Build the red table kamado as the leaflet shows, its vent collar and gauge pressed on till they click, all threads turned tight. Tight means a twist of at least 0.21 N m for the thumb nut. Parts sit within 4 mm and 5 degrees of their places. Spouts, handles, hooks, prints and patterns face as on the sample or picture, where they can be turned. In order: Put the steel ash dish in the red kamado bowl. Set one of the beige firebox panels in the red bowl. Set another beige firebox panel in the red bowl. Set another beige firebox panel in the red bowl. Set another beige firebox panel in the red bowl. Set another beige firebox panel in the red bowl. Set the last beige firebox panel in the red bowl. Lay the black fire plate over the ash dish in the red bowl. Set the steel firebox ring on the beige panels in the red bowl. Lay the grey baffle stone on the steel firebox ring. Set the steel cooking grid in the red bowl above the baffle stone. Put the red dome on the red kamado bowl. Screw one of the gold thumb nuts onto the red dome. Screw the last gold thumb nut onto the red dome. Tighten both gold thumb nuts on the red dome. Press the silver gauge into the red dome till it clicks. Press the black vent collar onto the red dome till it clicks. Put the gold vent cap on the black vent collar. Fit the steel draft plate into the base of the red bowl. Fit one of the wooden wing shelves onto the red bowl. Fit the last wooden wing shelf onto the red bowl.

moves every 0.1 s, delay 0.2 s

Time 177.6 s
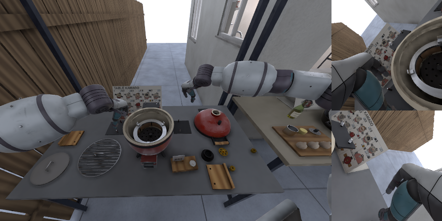C541 R544609411523596515451498587027t521525653i522591655m509554593e641541319 L436609363477597505486501401085t521498654i534391655m509393655e354560262 E479541

L467502477500482499500t500490500i500510500m500511500e489500477
L467504480500481498500t500490500i500511500m500511500e490501478
R500500500 L466507482500481498500t500490500i500511500m500510500e491502479
L465508484500482499500t500490500i500510500m500505500e492502479
L464512485500482499500t500489500i500505500m500504500e493503479
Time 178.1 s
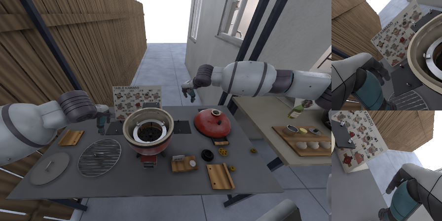C541 R544610411523596515451498587027t521525653i522591655m509554593e641541320 L419609350482598497521501402054t521483654i534408655m509411654e347560248 E479541

L463514488500482499500t500489500i500503500e494504480
L463517489500482499500t501495499i500504499m500504499e495505482
L462518490501481499500t500499500i500501500m500501500e496505482
L462521491501481499500t500498500m500499500e496506483
L461521493501482499500t501489498i499504499m500504499e497505485
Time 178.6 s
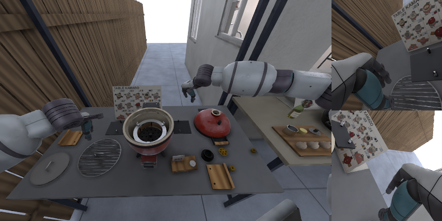C541 R544609411523596515451498587027t521525653i522591655m509554593e641541319 L399615342487599492553500415029t521468653i534418655m509418654e343562237 E479541

L462523492501482499500t500498500i500499500m500499500e497506486
L461520492502482499500i500499500
L462521492502482499500
L462521492502482500500
L461521492502481500500
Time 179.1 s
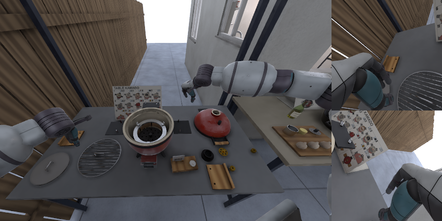C541 R544609411523596515451498587027t521525653i522591655m509554593e641541319 L378627338493599491579500438025t522464653i533418654m509419654e341565228 E479541

L462521492502481500500e500503493
L462522492502482500500e500502494
L462521492502482500500
L462522492502482500500
L461521492502482500500
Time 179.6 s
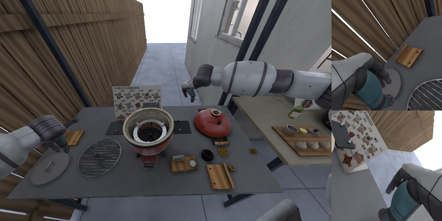C541 R544610412523596515451498587027t521525653i522591655m509554593e641541320 L357639334498600493595500469028t521466653i533418654m509418654e341568223 E479541

L461521492502482500500
L462521492503482501500e501505501
L464521492503482502500
L467519493502484501500
L471515494501486501500
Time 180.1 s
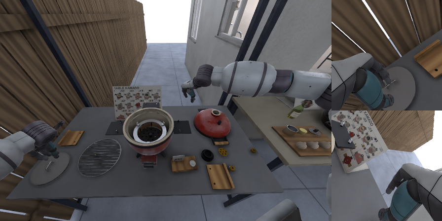C541 R544610411523596515451498587027t521525653i522591655m509554593e641541320 L336650330501600497600499503028t521466653i533418654m509418654e341572222 E479541

L479512496501490501500
L487508497501494501500
L494503498
hold
hold
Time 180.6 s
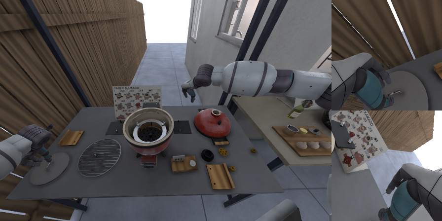C541 R544609411523596515451498587027t521525653i522591655m509554593e641541319 L323658328501600499597499526028t521466653i533418654m509418654e343575223 E479541

L500506500
L500512500500502500500
L500517500
L500517500500502501500e502503502
L500518500
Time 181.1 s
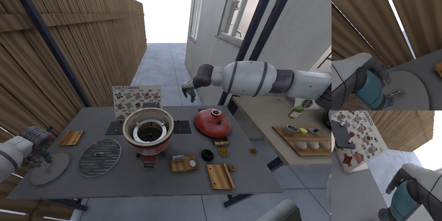C541 R544609411523596515451498587027t521525653i522591655m509554593e641541319 L322661328500600500597500525028t521466653i533418654m509418654e343576223 E479541

L500516500
L501515500
L500511500501500500500
L500506500
hold
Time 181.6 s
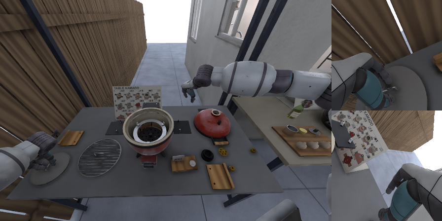C541 R544610411523596515451498587027t521525653i522591655m509554593e641541320 L322670328500600499597501523028t521466653i533418654m509418654e344579225 E479541

hold
L500500500t500498500i500501500m500501500
Lt500494500i500504500m500504500
hold
Lt500495500i500504500m500505500
Lt500495500i500504500m500505500
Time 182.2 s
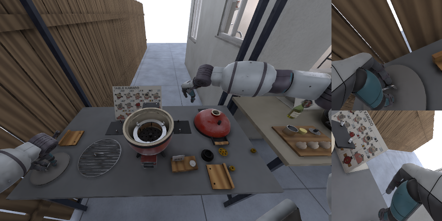C541 R544610412523596515451498587027t521525653i522591655m509554593e641541320 L322672328500600500597500523024t522464653i533419654m509419654e345580225 E479541

Lt500496500i500504500m500505500
Lt500495500i500504500m500505500
Lt500495500i500504500m500505500
Lt500495500i500505500m500505500
Lt500495500i500505500m500505500
